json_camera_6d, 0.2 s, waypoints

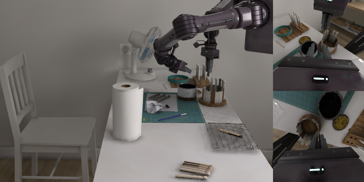R 400 -117 2052, -1 95 31, -39 -28 88, 13. L 270 -111 1987, 69 30 66, 61 24 -75, 26. Base. Camera 687, 0 -95 -31
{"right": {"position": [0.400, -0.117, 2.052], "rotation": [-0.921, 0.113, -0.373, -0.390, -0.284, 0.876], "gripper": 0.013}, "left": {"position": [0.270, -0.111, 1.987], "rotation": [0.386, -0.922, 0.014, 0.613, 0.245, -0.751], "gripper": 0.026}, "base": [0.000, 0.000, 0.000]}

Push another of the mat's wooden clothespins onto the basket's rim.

{"right": {"position": [0.400, -0.114, 2.052], "rotation": [-0.921, 0.112, -0.374, -0.391, -0.284, 0.876], "gripper": 0.000}, "left": {"position": [0.270, -0.111, 1.987], "rotation": [0.386, -0.922, 0.014, 0.613, 0.245, -0.751], "gripper": 0.026}, "base": [0.000, 0.000, 0.000]}
